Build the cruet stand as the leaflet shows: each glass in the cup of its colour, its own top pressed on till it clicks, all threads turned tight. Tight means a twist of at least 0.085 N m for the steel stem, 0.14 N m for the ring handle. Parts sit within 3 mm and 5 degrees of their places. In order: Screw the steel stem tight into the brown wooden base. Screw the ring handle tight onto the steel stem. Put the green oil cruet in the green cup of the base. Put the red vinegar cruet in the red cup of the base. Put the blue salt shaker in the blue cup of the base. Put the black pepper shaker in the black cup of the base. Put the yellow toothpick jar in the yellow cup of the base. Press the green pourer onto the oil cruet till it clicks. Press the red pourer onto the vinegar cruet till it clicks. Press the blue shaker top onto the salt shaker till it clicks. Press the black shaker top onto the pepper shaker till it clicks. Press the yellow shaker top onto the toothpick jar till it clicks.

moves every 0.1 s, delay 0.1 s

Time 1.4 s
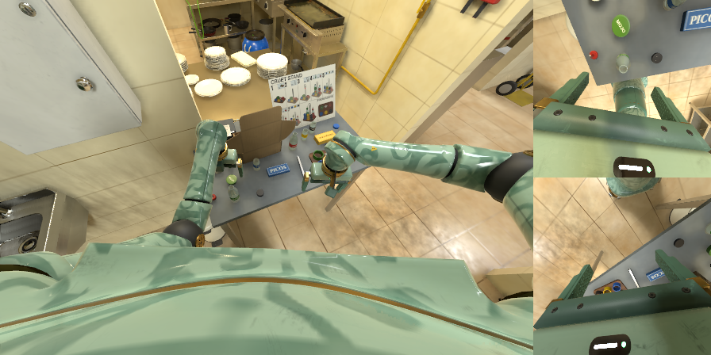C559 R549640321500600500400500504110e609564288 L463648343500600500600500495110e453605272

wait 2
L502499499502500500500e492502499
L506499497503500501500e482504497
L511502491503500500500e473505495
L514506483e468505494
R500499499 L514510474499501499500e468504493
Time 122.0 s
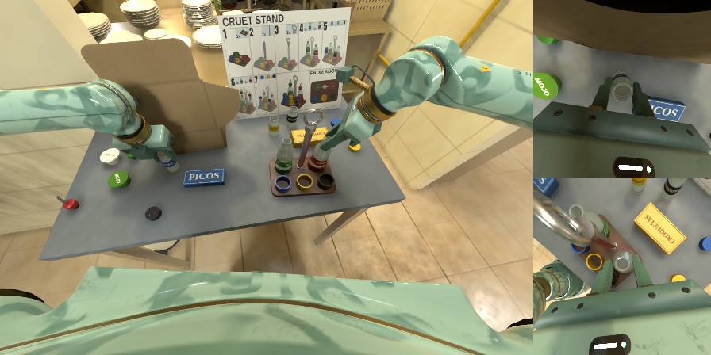C559 R540585331464591519545500589034e620536281 L429603331499598521600500507035e374529277

R506457527 L539482492e517483523
R500468540 L551488490
R491483549 L557491488
R481503550500500500500 L558492488
R475519549500500500524 L558492488
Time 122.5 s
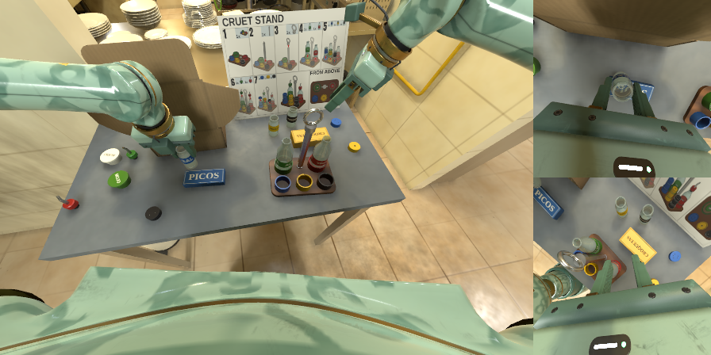C559 R539570351464591518545500589034e608529293 L453595326498598521600500507035e390520294

R473527549 L559492487
R474528547 L559492487
R477531540 L559491487500501500500
R481533532 L559491487
R489530519 L559492487
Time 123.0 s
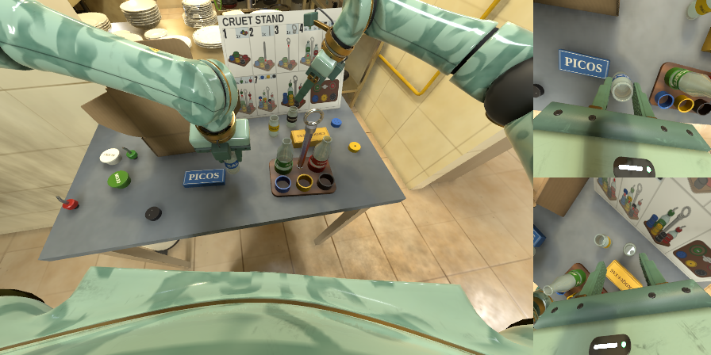C559 R526583373463592516544502590058e586535304 L482592319498598521600501506035e415513306

R496525507 L558493488
R500515501 L552496489
L544502490
R500501499 L527510494
L510514498
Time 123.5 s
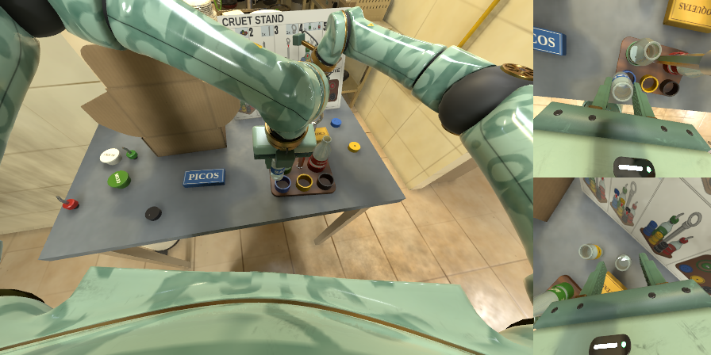C559 R523593379463591518545501590058e579540306 L512591313497598521600501506035e447511310

L502510500
L500504500
hold
hold
hold
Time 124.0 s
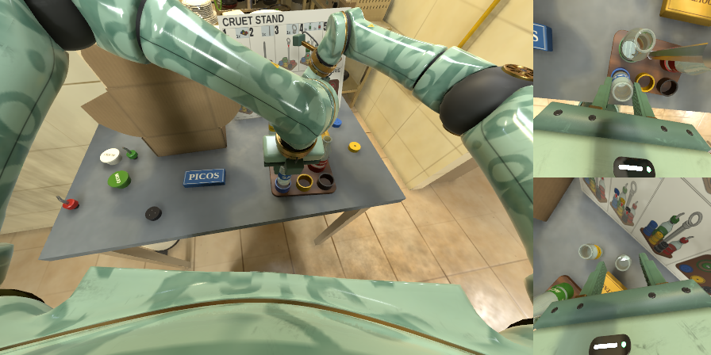C559 R523594379464591518545500589058e579541306 L513594312498598521600500506035e448513311

L500500500
L500502500
L499504499
L499505499
L500505499
L500505500
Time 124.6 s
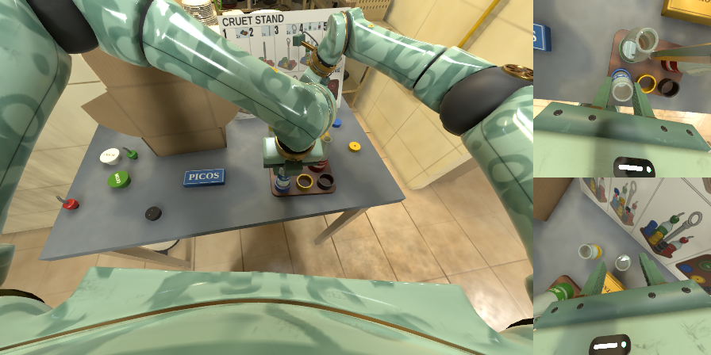C559 R523594379464591518545500589058e579541306 L513596313498598521600501506035e448514311

L500505500
L500505499
L500505499
L500505499
L500505499
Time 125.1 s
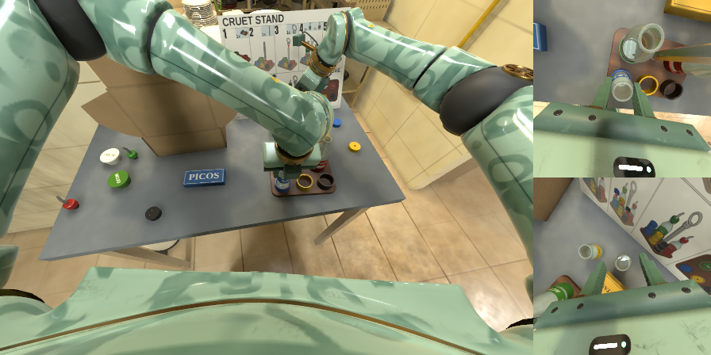C559 R523594379464591518545500589058e579541306 L513599313498598521600500506035e448516311

L500505499
L500505500
L500505500
L500504499e498508502
L500504499e497507502
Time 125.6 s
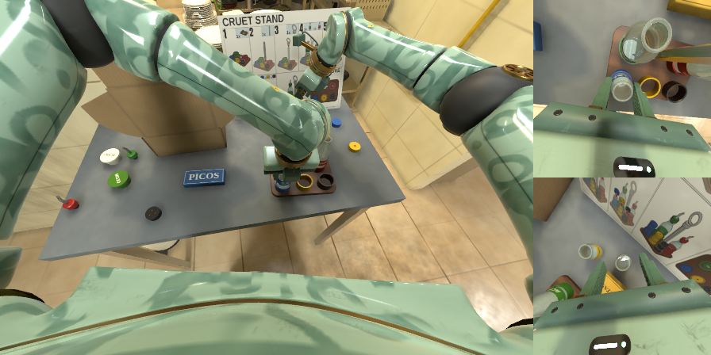C559 R523594379464591518545500589058e579541306 L513603313498598521600500506035e449519312

Le499504501
L500499499
hold
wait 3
L500500500
L500500500500500500511
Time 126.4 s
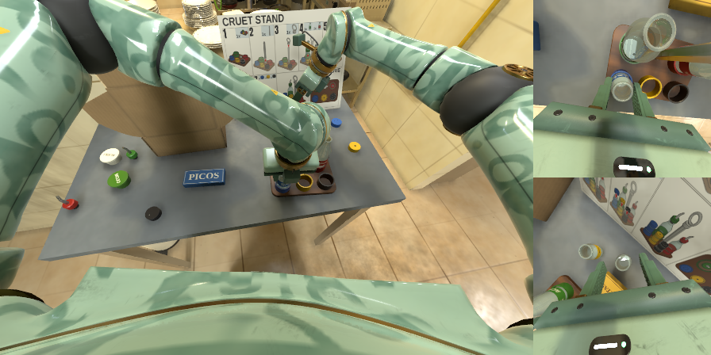C559 R523593379464591518545500589058e579540306 L513603312498598521600500506035e448520312

R500505498
R501513496
R501520497
R500523498
R500521499
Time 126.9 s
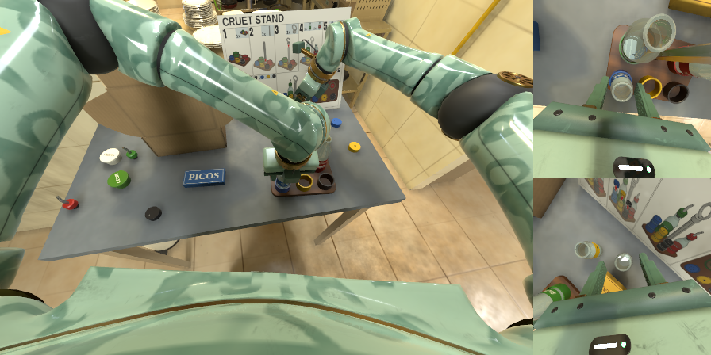C559 R524600378464591518545500589058e580545305 L513603313498598521600500506046e448520312

R500517499
R500510499
hold
R500500500
R500500500500500500460
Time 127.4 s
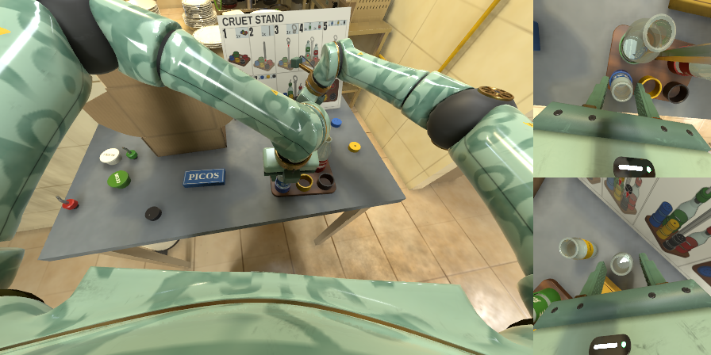C559 R524606377464591518545500590058e579548305 L513603313498598521600500506046e448520312

R500499500500500500460
R500499499500500500460
R500499499500500500490
R500499499500500500490
R500499500501500500490
hold
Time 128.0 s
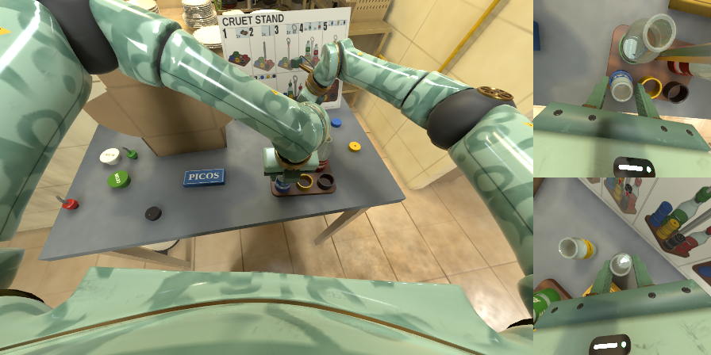C559 R524607377464591518544500590035e579548305 L513603313498598521600500506046e448520312

R500499499500500500500
hold
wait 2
R500486499 L500487500
R504472495 L499472500
R515463482500497500500 L498458501
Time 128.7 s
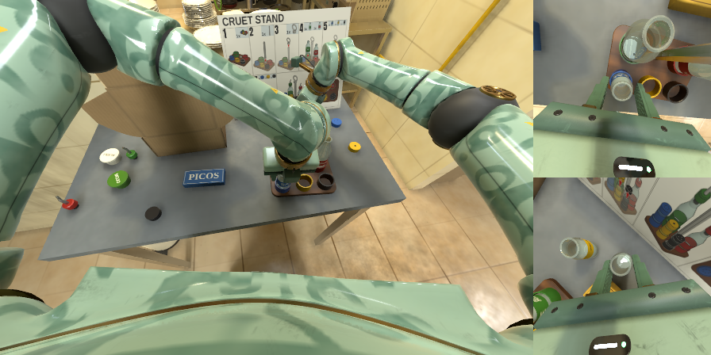C559 R524603377464591518545500590035e582544304 L513599313498598521600500506046e447516311

R526461469500495500500 L495451506
R533461462499495500500 L486457520
R534462458499494500500 L476470534
R530463455499494500500 L471487545500500500500
R525462453498494500500 L473500551500500500512
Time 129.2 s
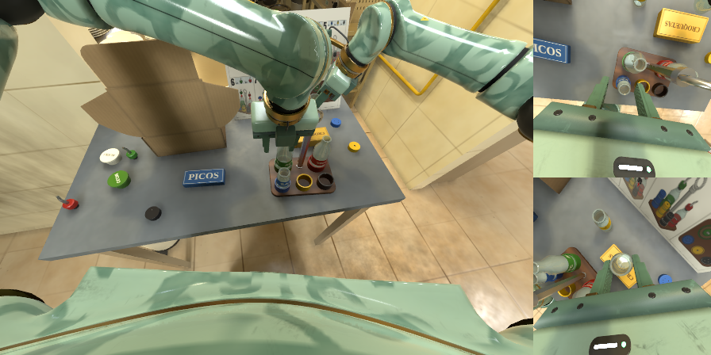C559 R539582359462591516537499593035e608534293 L506579324499598521600500506046e434507309

R518461450498493500500 L483506555
R511461447499493500500 L494508557
R504463445499494500500 L507508557
R498468444499494500500 L516508556
R495485447499494500500 L518513547
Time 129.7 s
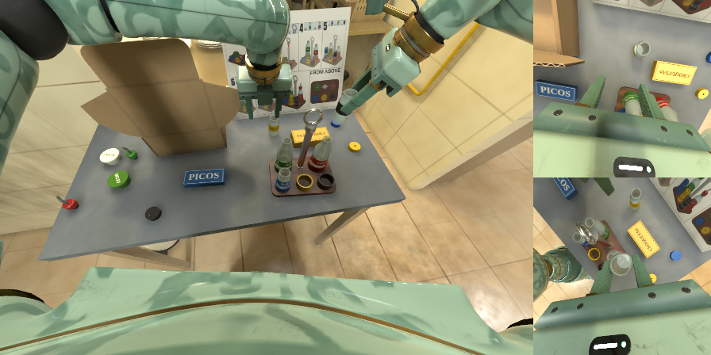C559 R545562331461591512527499596035e622526278 L502583355498598520600500506058e441519313

R495505453498494500500 L515519536502500499500
R497531469 L509521521
R498552484 L504520508
R499561493500499501500 L502513501
R500558498
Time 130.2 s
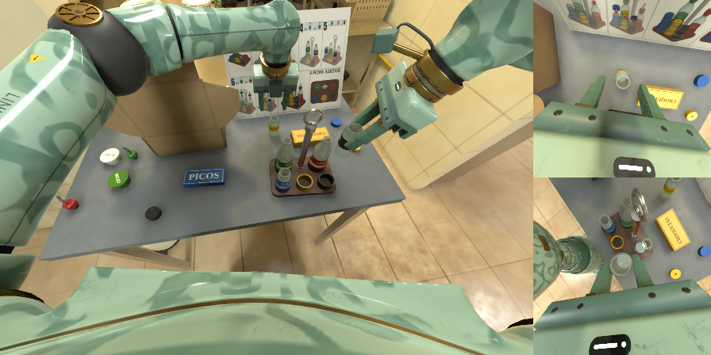C559 R543576314460591508520500598035e627535272 L507593368499598520600500506058e450529313

R500545499 L500500500
R500530499
R500515500
R500505500
hold
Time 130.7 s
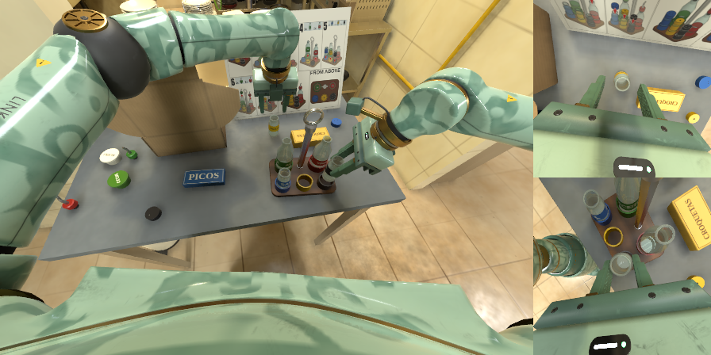C559 R543594313460591508520500598035e627541271 L507593368499598521600500506058e450529313

hold
hold
R500501500
R500503500
R500505500
R500505499 L500499499
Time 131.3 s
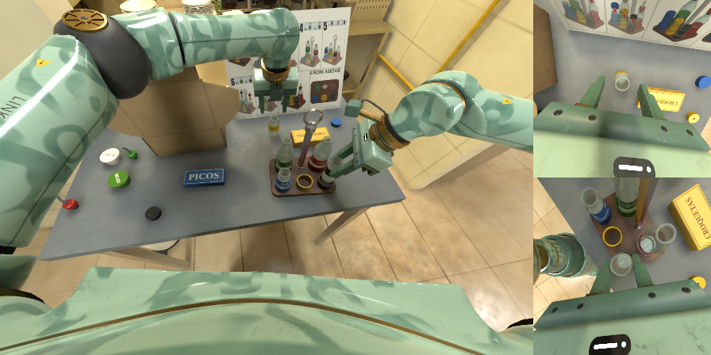C559 R543595313460591508520500598035e627541271 L507593368499598521600499506058e450529313

R500505499
R500505500
R500505500
R500505499
R500505499
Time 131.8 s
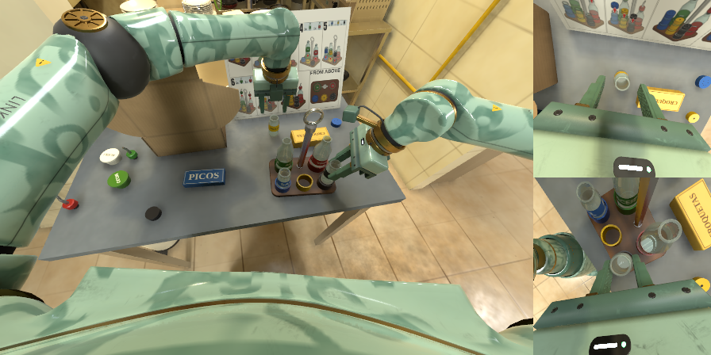C559 R543598314460591508520500598035e627543271 L508593368499598521600499506058e450529313

R500505499
R500505500
R500505500
R500505499
R500504499
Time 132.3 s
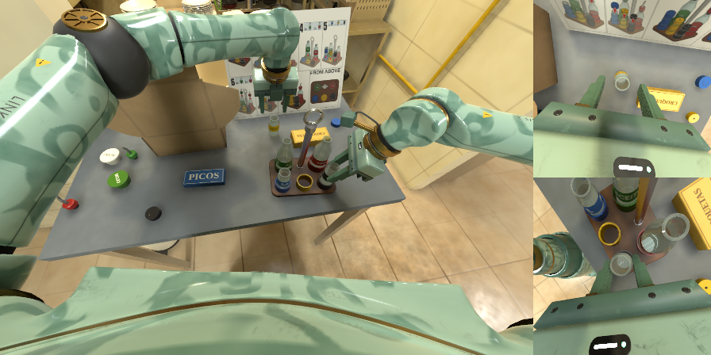C559 R544601314460591508520500598035e627544271 L508593368499598521600499506058e450529313

R500504500e498499502
R500505500e498499502
R500504500
R500502499
R500499499
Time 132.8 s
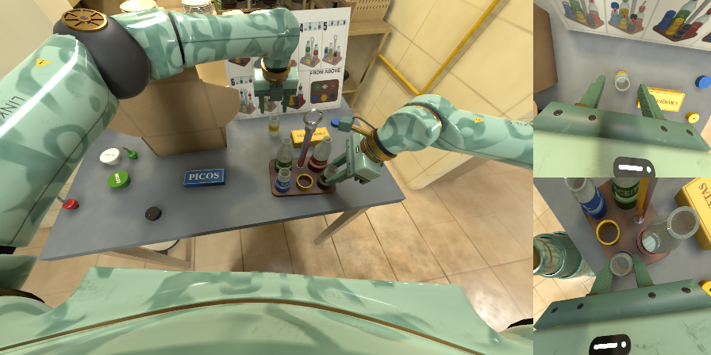C559 R544604314460591508520500598035e627545271 L508593368499598521600499506058e450529313

hold
hold
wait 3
R500500500500500499511 L501508498
L502516497
R500500499500500500500 L502522498499500501500
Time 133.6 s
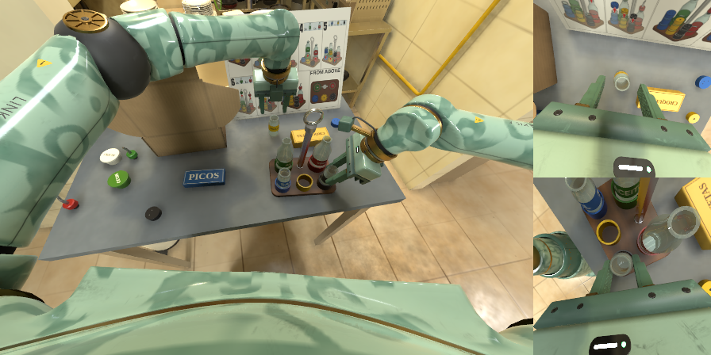C559 R544604314460591508520500598046e627544272 L508596368499598521600499506058e450531314

R500499499 L501523499
L500521499
L499515500
L500509499
hold
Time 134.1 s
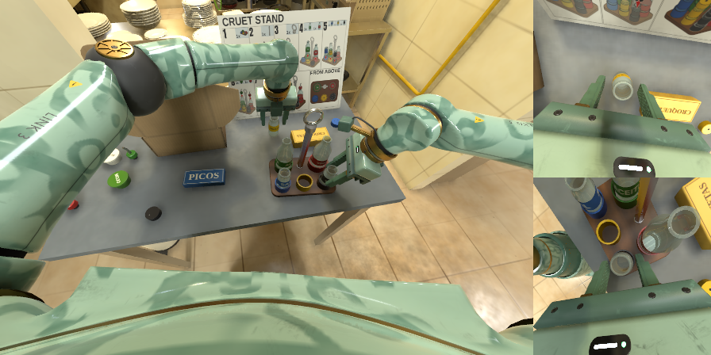C559 R544603314460591508520500598046e627544272 L508606367498598520600500506058e452537313

hold
L499499500501500500460
L499499500501500500460
L500499499500500500460
L500499499500500500490
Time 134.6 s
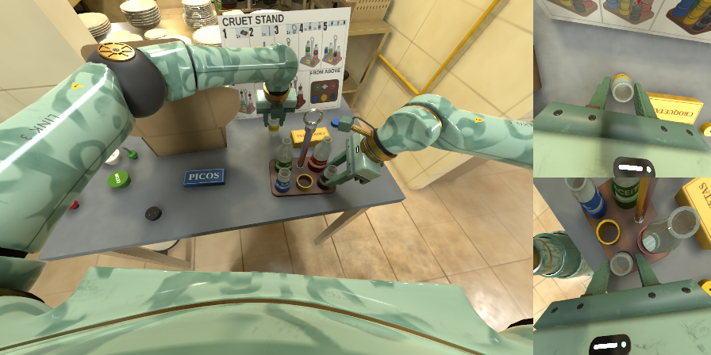C559 R544603314460591508520500598046e627544272 L508606367498598521600500506035e452537313

L500499499500500500490
L500499500500500500490
hold
hold
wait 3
R500489499 L500486499
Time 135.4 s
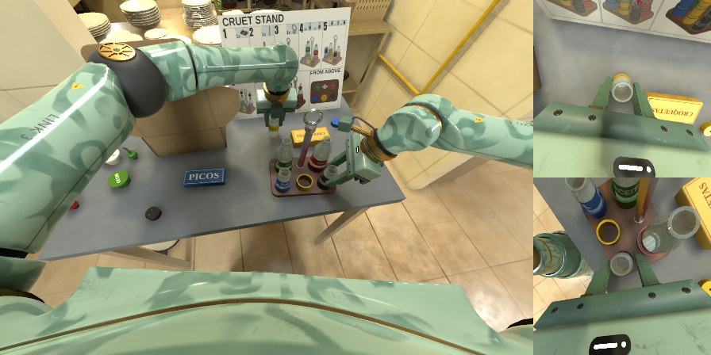C559 R544603314460591508520500598046e627544272 L508606367498598521600500506034e452537313

R500476500 L500470499
R504467504 L499453499
R511464511 L499443499
R523473523 L498438496e496463496
R533484533500500500513 L495438490e491460494
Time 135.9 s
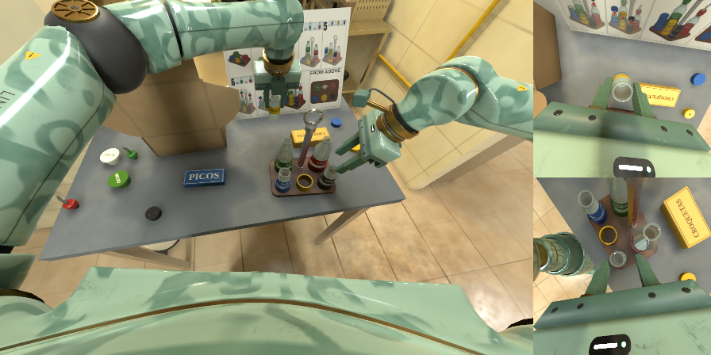C559 R547589317460591508520500598046e628539271 L508585367499598521600500506034e450527313

R538489538 L489446477
R538490538 L482457463499500500500
R535490536 L475473452
R533491533 L474487444
R525494525 L484496440
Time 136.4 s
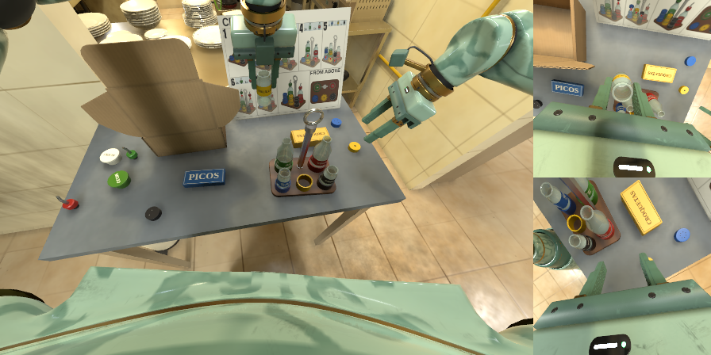C559 R569583339460591507520501598059e627535272 L498562346499598522600500506034e430505308

R517496517 L499499440
R509498508 L521500447
L541501457
L553505468
L556511476499500499500
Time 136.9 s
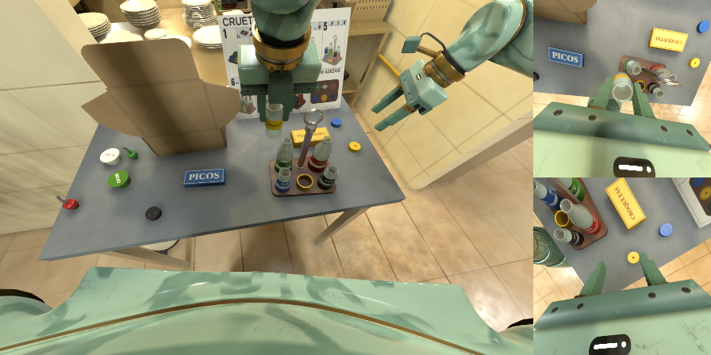C559 R574582344460591508520500598059e626534274 L511563321498598521600501506034e441496304

L549526481
L537542485
L522552491501500499500e528532509
L511554496
L503544498
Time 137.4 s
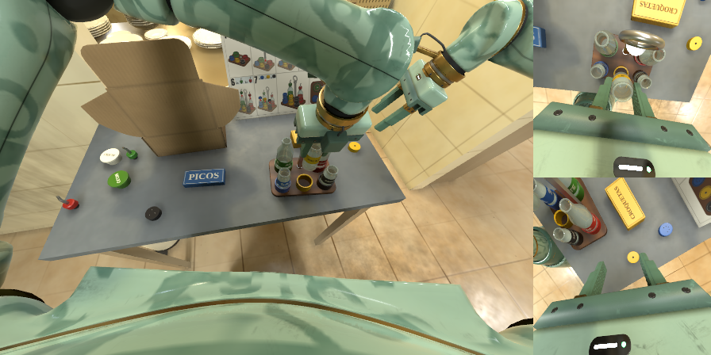C559 R574582344460591508520500598059e626534274 L529585314498598521600501507034e460509307

L500530499
L500515499
L500505500
hold
hold
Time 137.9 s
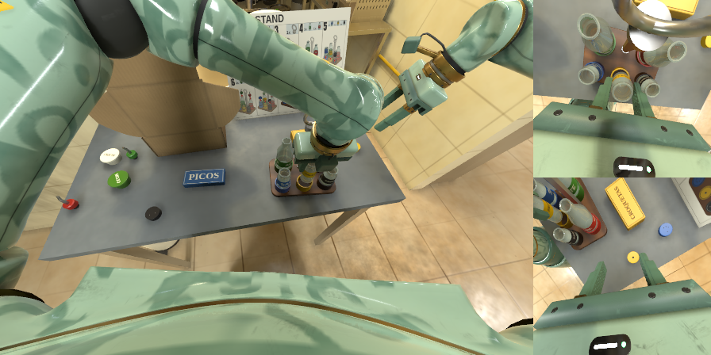C559 R574582344460591508520500598059e626534274 L529593314499598521600500506034e461514308

hold
L499501499
L499503499
L500505500
L500505500
L499505499
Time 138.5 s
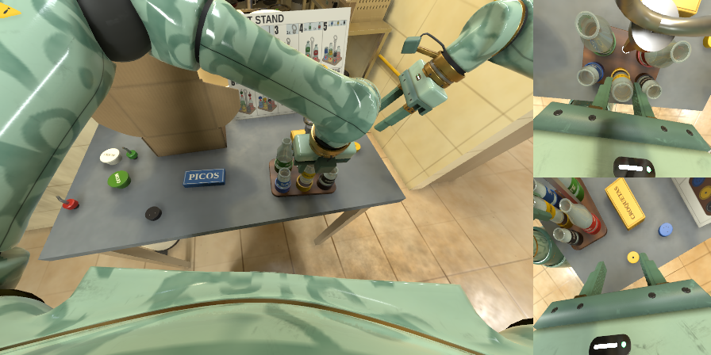C559 R574582344460591508520500598059e626534274 L529595314499598521600500506034e462515309

L499505499
L499505500
L500505500
L500505499
L500505499
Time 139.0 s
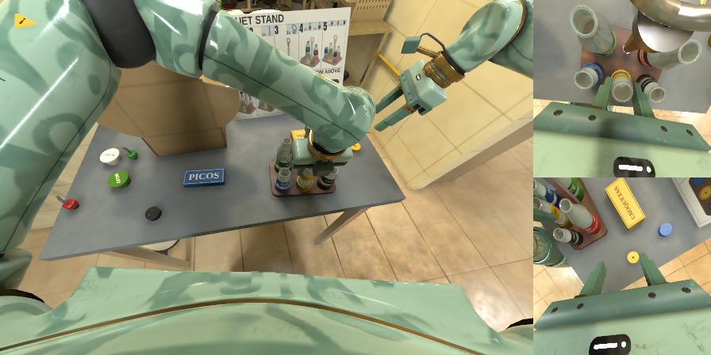C559 R574582344460591508520500598059e626534274 L528598314499598521600500506034e462516309

L500505499
L500505499
L500505500
L500505500
L499505499
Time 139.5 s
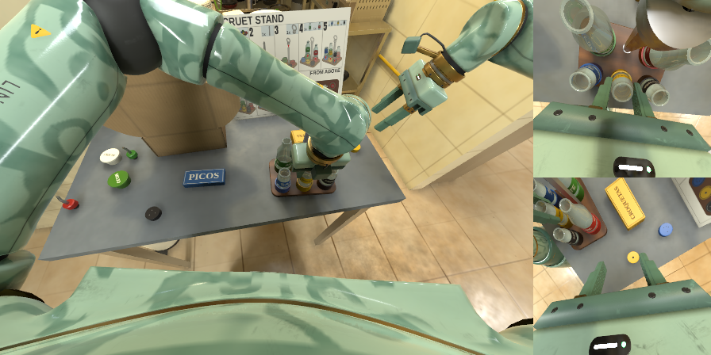C559 R574582344460591508520500598059e626534274 L529601314499598521600500506034e463518309

L499505499
L500504499
L500504500
L500499499
L500499500
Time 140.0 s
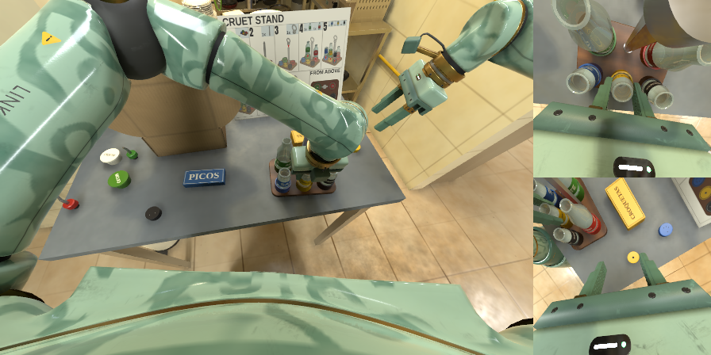C559 R574582344460591508520500598059e626535274 L528604314499598521600500506034e463520310

hold
hold
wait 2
L500499499500500500511
L500500499
hold
